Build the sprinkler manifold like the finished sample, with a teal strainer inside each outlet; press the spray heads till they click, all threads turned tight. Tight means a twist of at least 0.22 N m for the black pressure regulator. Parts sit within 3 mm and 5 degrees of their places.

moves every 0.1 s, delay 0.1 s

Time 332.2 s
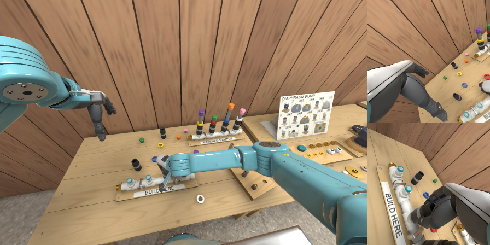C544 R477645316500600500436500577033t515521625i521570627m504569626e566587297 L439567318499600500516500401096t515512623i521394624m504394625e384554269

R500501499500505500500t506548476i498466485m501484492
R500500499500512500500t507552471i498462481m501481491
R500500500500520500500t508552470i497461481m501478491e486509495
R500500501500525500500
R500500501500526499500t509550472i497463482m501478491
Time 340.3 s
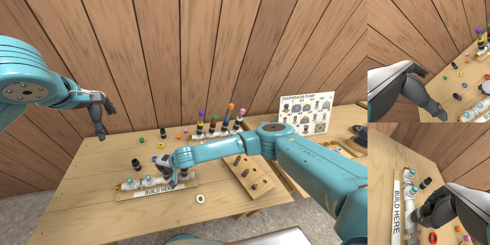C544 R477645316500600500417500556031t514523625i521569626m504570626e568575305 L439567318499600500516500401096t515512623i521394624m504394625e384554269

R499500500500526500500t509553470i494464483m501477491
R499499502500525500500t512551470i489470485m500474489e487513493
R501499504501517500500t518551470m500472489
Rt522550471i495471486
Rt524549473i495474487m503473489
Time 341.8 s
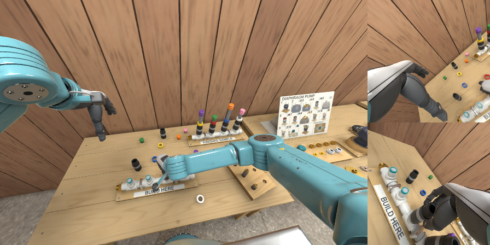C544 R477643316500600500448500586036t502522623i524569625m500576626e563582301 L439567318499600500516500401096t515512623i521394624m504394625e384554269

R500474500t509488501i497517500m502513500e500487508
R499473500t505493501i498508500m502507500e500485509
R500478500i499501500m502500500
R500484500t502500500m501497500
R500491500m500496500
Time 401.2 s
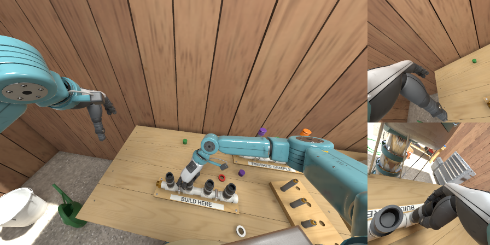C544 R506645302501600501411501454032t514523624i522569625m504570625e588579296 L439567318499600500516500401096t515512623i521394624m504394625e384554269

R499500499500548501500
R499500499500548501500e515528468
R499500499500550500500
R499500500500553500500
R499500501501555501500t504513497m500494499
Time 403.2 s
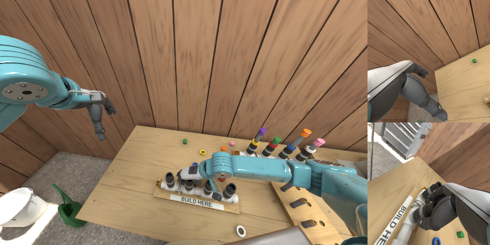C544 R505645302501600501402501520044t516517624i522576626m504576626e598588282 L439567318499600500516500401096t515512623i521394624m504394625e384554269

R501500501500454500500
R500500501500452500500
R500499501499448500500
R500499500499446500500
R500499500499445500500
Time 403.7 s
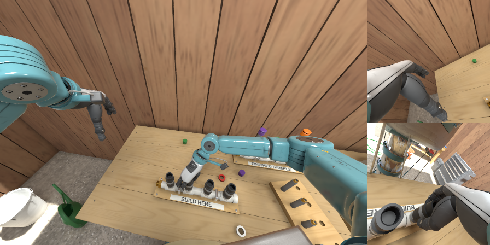C544 R506645303500600501423501436044t515517624i521576625m504577626e588579296 L439567318499600500516500401096t515512623i521394624m504394625e384553269

R500499500500444499500
R500500501500444499500
R500500501500447499500e452491511
R500500501500456499500
R500500501501467499500
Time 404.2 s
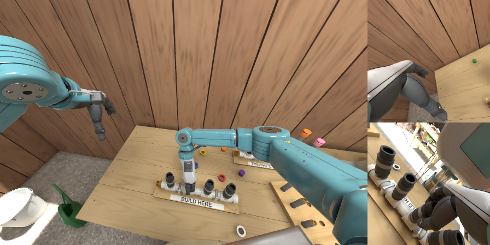C544 R506645303500600500510500401044t515517624i521576625m504577626e564577304 L439567318499600500516500401096t515512623i521394624m504394625e384554269

R500500500501482500500
R500500500500494500500
hold
hold
R500500500500502500500t500504500i500497500m501496500
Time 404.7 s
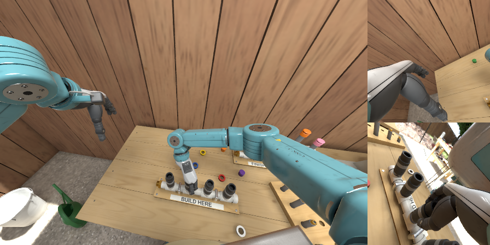C544 R506645303500600500533500406044t515517624i521576625m504577626e557575305 L439567318499600500516500401096t515512623i521394624m504394625e384554269

R500500500500503500500t500506500i500495500m501494500
R500500500500503500500i500495500m500494500
R500500499500504500500t500501500i500495500m500494500
R500500499500511500500t500499500i500495500m500494500
R500500499500521500500t500501500i500499500m500499499
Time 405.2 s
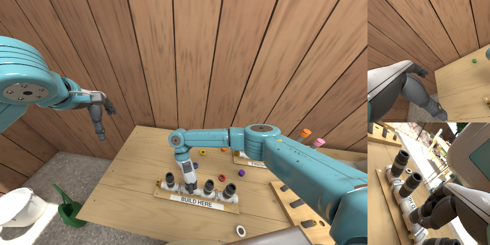C544 R506645303500600500526500404035t515520625i521571626m504570626e558576305 L439567318499600500516500401096t515512623i521394624m504394625e384554269

R500500500500534500500t501508499i500498499m500499499e528503497
R500501500500545500500t501513497i500495498m500498498
R500500499500551501500t502515497i500492498m500496499
R500500499500552501500
R500500499500552500500m500495499e545501484
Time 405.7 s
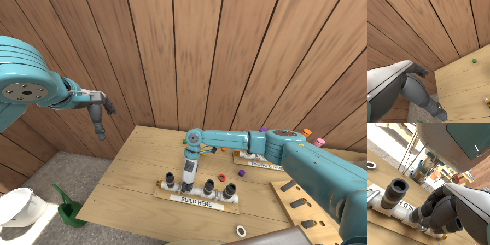C544 R506645303500600501454501411032t514522624i522570625m504570625e574578301 L439567318499600500516500401096t515512623i521394624m504394625e384554269

R500500499500551500500
R500500499500550501500i499492498
R500500499500548501500
R500500499500545501500
R499500499500543500500
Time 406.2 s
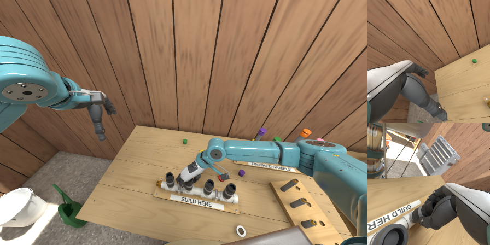C544 R505645303501600500402501482032t514523624i521570625m504570626e594579292 L439567318499600500516500401096t515512623i521394624m504394625e384554269

R499500499500545500500
R499500499501547500500
R499500499501549500500
R499500500501550500500
R499500500501543500500t504513497
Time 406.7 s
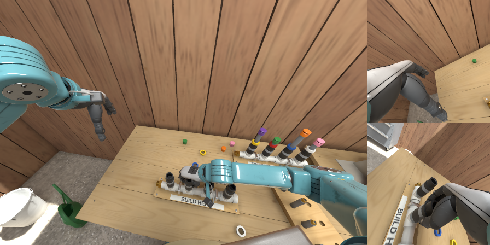C544 R505645302500600500421500562032t514523624i521570625m504570626e597591279 L439567318499600500516500401096t515512623i521394624m504394625e384554269

R500500500501533500500
R500500499501518500500
hold
R499500499500501499500
hold
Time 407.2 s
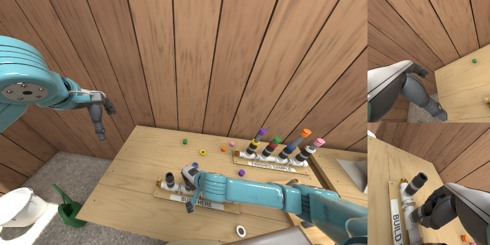C544 R505645303500600501452499588032t515523624i521570625m504570626e590602270 L439567318499600500516500401096t515512623i521394624m504394625e384554269

hold
R499500499500498500500t502509499i499493499m500496499
R499500499500496500500t501503500i500498500m500499500
R500500499500490500500t500499500i500501500m500501500
R500500499500483500500i500501500m500502500
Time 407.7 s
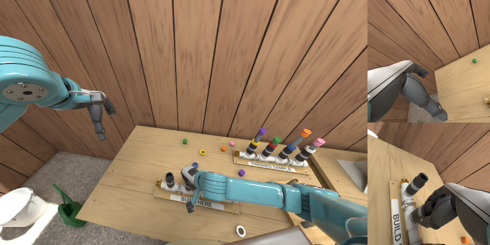C544 R505645303500600500448500586033t516522625i521571625m503570626e590602271 L439567318499600500516500401096t515512623i521394624m504394625e384554269

R500500499500473500500t500498500i500502500m500502500
R501500500500464499500t500498500i500502500m500502500
R501500500500456499500t500496500i500504500m500504500
R501499500499452500500i500502500m500503500
R501499501499454501500m500503500
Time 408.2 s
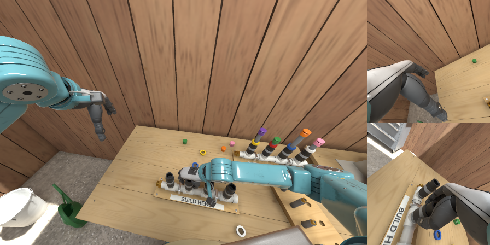C544 R505646302501600501408501539041t516519624i521575625m503575626e598591279 L439567318499600500516500401096t515512623i521394624m504394625e384554269

R501499502499457501500i500501500m501501499
R501500501500458500500
R501500501500456500500
R501500500500452499500
R500499500499449500500
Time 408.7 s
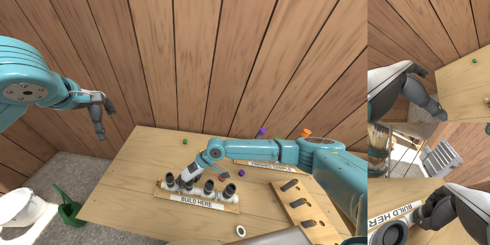C544 R506646303500600501408501460044t516518624i521576625m504576625e593578294 L439567318499600500516500401096t515512623i521394624m504394625e384554269

R500499500499448500500t499500500
R500499501500449500500
R500499500500457500500
R500499500500468499500e470495510
R500500500500482499500
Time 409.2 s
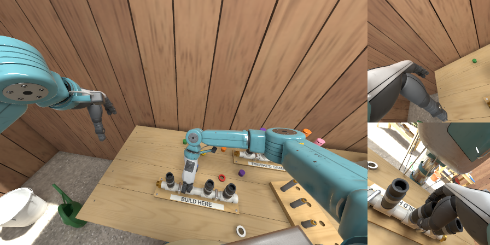C544 R506645302500600500471500404044t515517624i521576625m504576625e574577302 L439567318499600500516500401096t515512623i521394624m504394625e384554269

hold
hold
hold
R500500500
Rt500503500i500497500m500498500
R500500501500501501500t500505500i500495500m500495500
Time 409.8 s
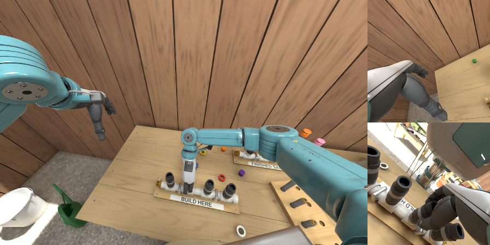C544 R506645303500600500481500402044t515518624i521576625m504576625e569576304 L439567318499600500516500401096t515512623i521394624m504394625e384554269

R500500501500502501500t500505500i500495500
R500500500500502500500t500504500i500495500m500495500
R500500500500504500500t500499500i500495500m500495500
R500500500500511500500i500499500
R500501500500521500500t501504499i500498499m500500499
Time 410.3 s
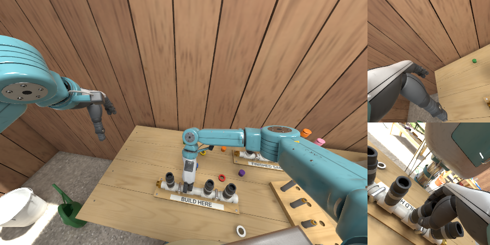C544 R506645303500600500475500403035t515520625i521570626m504570625e570576304 L439567318499600500516500401096t515512623i521394624m504394625e384554269

R500501500501534500500t501511498i500495498m500500499
R500501500500544500500t502515497i500492498m500497499e538500487
R500500500500548501500i499492498
R499500499500548501500i499491498m500496499
R499500499500546500500
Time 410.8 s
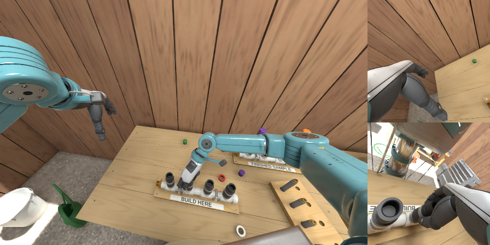C544 R506646303500600501418501443032t515523624i521570625m504571625e586577298 L439567318499600500516500401096t515512623i521394624m504394625e384554269

R499500500499543500500
R499500500499541501500
R499500500500540501500
R499500499500541500500
R499500500500544500500
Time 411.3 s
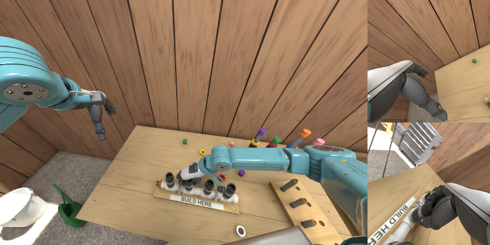C544 R505646302500600500401500516032t515523624i521570625m504570625e598580288 L439567318499600500516500401096t515512623i521394624m504394625e384554269

R499500500500548500500
R499500501500548500500
R499500501500542500500
R500500501501532500500
R500500500501518500500
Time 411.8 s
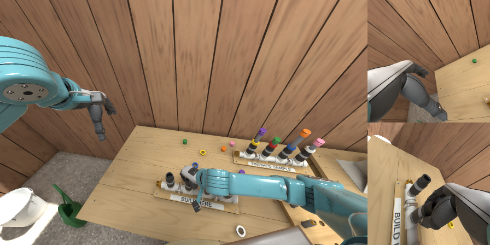C544 R505646303499600500443500582032t515523624i521570625m504571625e593597275 L439567318499600500516500401096t515512623i521394624m504394625e384554269

hold
R500500500500501499500
hold
hold
R500500500500499500500t501509498i500493499m500497499
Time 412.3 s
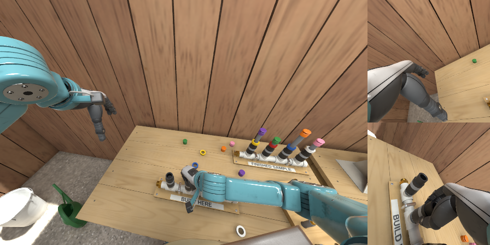C544 R505646303500600501451499587032t515523624i521570625m504571625e590601272 L439567318499600500516500401096t515512623i521394624m504394625e384554269

R500500500500496500500t500503500i500498500m500499500
R500500500500490500500t500499500i500501500m500501500
R500500500500483500500t500499500i500501500m500502500
R501500499500473500500t500498500i500502500m500502500
R501500499500464500500t500498500i500503500m500503500e518471522
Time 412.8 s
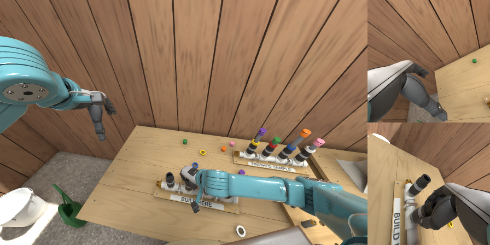C544 R505646303500600501435499576036t515521624i521571625m504572625e593598274 L439567318499600500516500401096t515512623i521394624m504394625e384554269

R501500499499456500500t500497500i500503500m500503500
R501500500499452500500i500503500
R501499501500454500500m500502500
R501499501500457500500
R500499501499458500500
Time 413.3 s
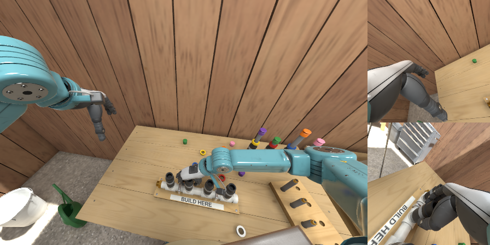C544 R505645302500600501400500506042t515518624i521575625m504576625e598581288 L439567318499600500516500401096t515512623i521394624m504394625e384554269

R500499501499457500500i500501500
R500500500500453500500
R500500500500449500500
R500499500499447500500
R500498500500449500500
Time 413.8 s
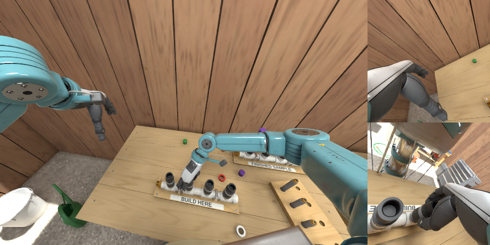C544 R506645303500600501430501429043t515518624i522576625m504576625e586575299 L439567318499600500516500401096t515512623i521394624m504394625e384554269

R500499500500457500500
R500500500500468499500
R500500500500482499500
hold
hold
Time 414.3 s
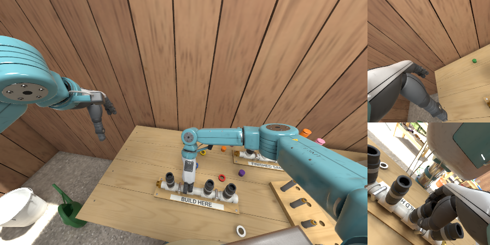C544 R506645303500600500481500402043t515518624i522576625m504576625e569575304 L439567318499600500516500401096t515512623i521394624m504394625e384554269

hold
hold
Re502509495
Re502520489
Re501525486
Re499525485
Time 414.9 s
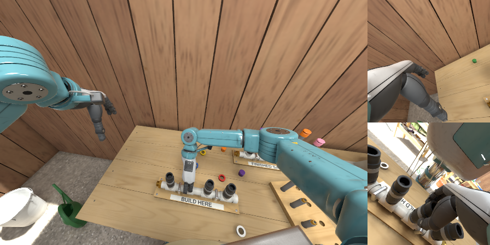C544 R506645303500600500481500402043t515518624i522576625m504576625e569579302 L439567318499600500516500401096t515512623i521394624m504394625e384554269

Re497525484
Re495525483
Re493524482
Re491522481
Re489521481
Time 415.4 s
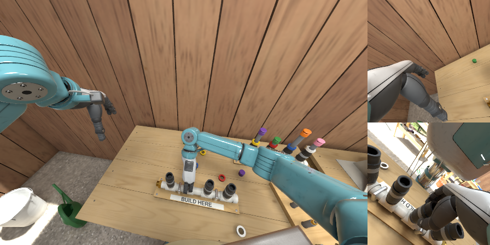C544 R506645303500600500481500402043t515518624i522576625m504576625e567592294 L439567318499600500516500401096t515512623i521394624m504394625e384554269

Re489518483
hold
hold
hold
Rt500502500i500498500m500498500
R499500500500501500500t500505500i500495500m500495500
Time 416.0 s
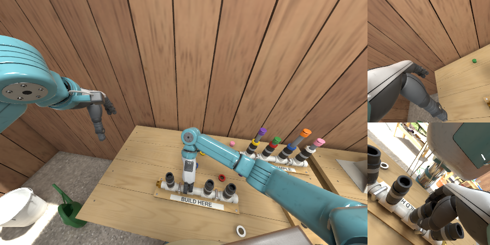C544 R506645303500600500481500402043t515518624i522576625m504576625e563599287 L439567318499600500516500401096t515512623i521394624m504394625e384554269

R499501500500502500500i500495500e504497502
R500501499500504500500t500504500i500495500m500495500e508496503
R501500500500512500500t500499500i500495500m500495500e515495503
R500500499500521501500i500495500m500495500
R500500499500535501500t501502500i499499500m501500500
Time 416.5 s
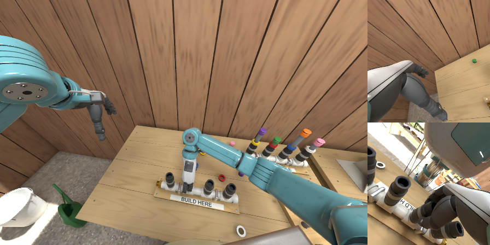C544 R506645303500600500472501404035t514521624i522570626m504570625e567597288 L439567318499600500516500401096t515512623i521394624m504394625e384554269

R500500500500548500500t501508499i499497499m500499499
R500500500499554500500t501514498i499494498m500498499
R499501500499555501500t501515497i500491498m500496499
R499500500500555501500t502513497
R499500499500554500500t502514497i499491498m500494498
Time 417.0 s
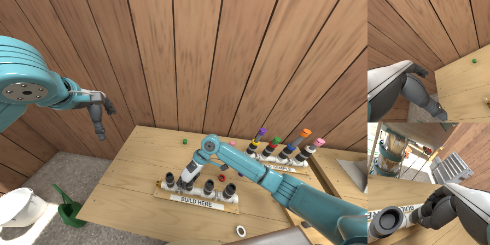C544 R505645302500600500410500457033t514522624i521569625m504570625e582603274 L439567318499600500516500401096t515512623i521394624m504394625e384554269

R498500500500554500500
R498500500500555500500e493520451
R499500500500555501500
R499500500500553501500
R499500500500544500500
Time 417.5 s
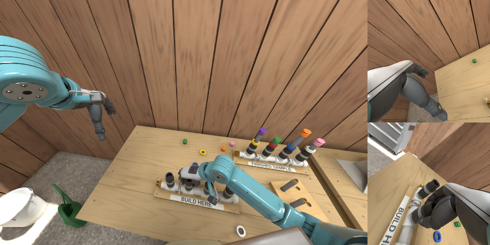C544 R505645302500600500415499553032t515522624i521569626m504570625e583613250 L439567318499600500516500401096t515512623i521394624m504394625e384554269

R499500500500533499500
R500500500500518499500
R500500500500506500500
hold
hold
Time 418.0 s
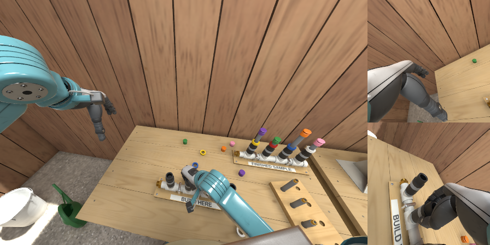C544 R505645303499600501451499587032t515522624i521569626m504570625e571617236 L439567318499600500516500401096t515512623i521394624m504394625e384554269

R500500499500498499500t500507499i500495499m500497499
R500500499500496500500t499500500i500499500m500499500
R500500499500490500500t500499500i500501500m500501500
R500500499500483500500t500498500i500502500m500502500
R500500499500473500500t500498500i500502500m500502500
